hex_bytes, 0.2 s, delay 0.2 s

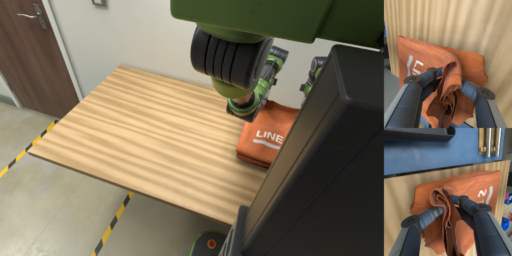R 553 710 798, -14 89 -44, -34 -46 -82, 1, tips 0 -8 142, 12 9 145, -12 10 145. L 366 711 857, -15 89 -44, 21 46 86, 2, tips 0 9 142, 12 -10 145, -12 -10 146. Base. Camera 843, 4 72 69, 100 -6 0

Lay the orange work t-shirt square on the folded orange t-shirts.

7F47888707D38037FFFFF8008008008008008008008008007F687287A82B801802FFF800800800800800800800800800800800800
